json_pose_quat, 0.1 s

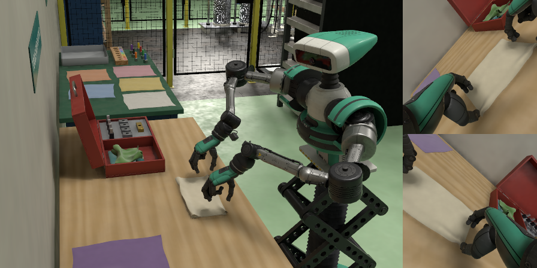R 486 -117 51, 0 0 -100, 100 0 0, 44, tips 15 18 124, 24 76 126, 6 76 125, -10 40 66, -21 39 59. L 498 119 62, -1 0 -100, -94 35 0, 49, tips 15 -15 124, 24 -79 125, 6 -79 125, -10 -40 66, -21 -39 60. Base. Camera 955 1486 951, -25 -88 -41, -96 26 2
{"right": {"position": [0.486, -0.117, 0.051], "rotation": [0.001, 0.707, 0.707, 0.000], "gripper": 0.044, "thumb": [0.015, 0.018, 0.124], "index": [0.024, 0.076, 0.126], "middle": [0.006, 0.076, 0.125], "ring": [-0.010, 0.040, 0.066], "little": [-0.021, 0.039, 0.059]}, "left": {"position": [0.498, 0.119, 0.062], "rotation": [0.002, 0.570, -0.821, -0.001], "gripper": 0.049, "thumb": [0.015, -0.015, 0.124], "index": [0.024, -0.079, 0.125], "middle": [0.006, -0.079, 0.125], "ring": [-0.010, -0.040, 0.066], "little": [-0.021, -0.039, 0.060]}, "base": [0.000, 0.000, 0.000]}

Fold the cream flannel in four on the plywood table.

{"right": {"position": [0.488, -0.124, 0.060], "rotation": [0.001, 0.703, 0.711, 0.000], "thumb": [0.015, 0.017, 0.124], "little": [-0.021, 0.039, 0.058]}, "left": {"position": [0.503, 0.119, 0.066], "rotation": [0.003, 0.504, -0.864, 0.004]}}
